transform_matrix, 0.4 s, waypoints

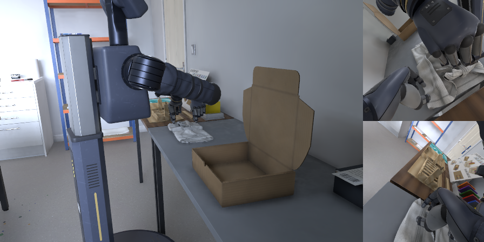R 399 280 42, 0 0 -100, 28 96 0, 13, tips 15 27 124, 15 67 125, 7 44 75, -10 40 66, -21 39 59. L 532 255 31, 0 0 -100, 28 96 0, 10, tips 15 -29 124, 16 -65 125, 7 -44 70, -10 -40 63, -21 -40 56. Base. Camera -264 -1088 433, 45 86 -25, 88 -47 -4
right matrix: -0.959 0.282 -0.002 0.399 0.282 0.959 0.002 0.280 0.003 0.002 -1.000 0.042; gripper: 0.013; thumb: 0.015 0.027 0.124; index: 0.015 0.067 0.125; middle: 0.007 0.044 0.075; ring: -0.010 0.040 0.066; little: -0.021 0.039 0.059
left matrix: -0.959 0.283 -0.002 0.532 0.283 0.959 0.003 0.255 0.003 0.003 -1.000 0.031; gripper: 0.010; thumb: 0.015 -0.029 0.124; index: 0.016 -0.065 0.125; middle: 0.007 -0.044 0.070; ring: -0.010 -0.040 0.063; little: -0.021 -0.040 0.056
base: 0.000 0.000 0.000

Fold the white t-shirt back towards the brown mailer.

right matrix: -0.960 0.282 -0.002 0.407 0.282 0.960 0.002 0.301 0.003 0.001 -1.000 0.046; gripper: 0.018; thumb: 0.015 0.024 0.124; index: 0.014 0.070 0.125; middle: 0.006 0.043 0.075
left matrix: -0.959 0.282 -0.003 0.535 0.282 0.959 0.003 0.270 0.004 0.002 -1.000 0.038; gripper: 0.020; thumb: 0.015 -0.022 0.124; index: 0.015 -0.072 0.125; middle: 0.007 -0.043 0.074; ring: -0.010 -0.040 0.066; little: -0.021 -0.040 0.059
